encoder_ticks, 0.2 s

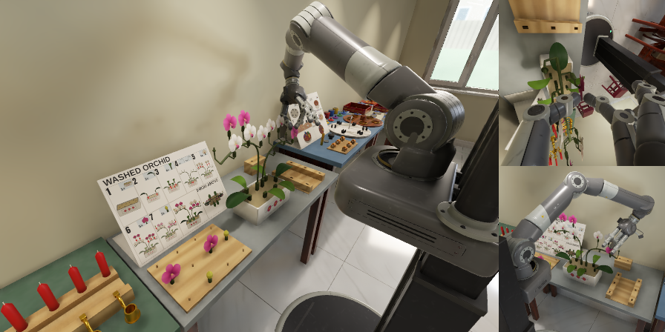R joints 9 59 -45 70 -10 127 80, 516 -259 312, -41 42 -81, -91 -9 41, 4, tips 0 -14 175, 30 97 176, 0 13 178, -30 94 177. Torso joints 838. Base. Camera 24 621 642, 56 -67 -48, -76 -65 3
2153,2721,1536,2849,1939,3497,2959,4,0,-14,175,30,97,176,0,13,178,-30,94,177,838,0,0,2048

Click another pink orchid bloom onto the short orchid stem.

2161,2709,1538,2833,1916,3517,2949,23,0,-24,176,30,115,165,0,23,178,-30,112,167,839,0,0,2048
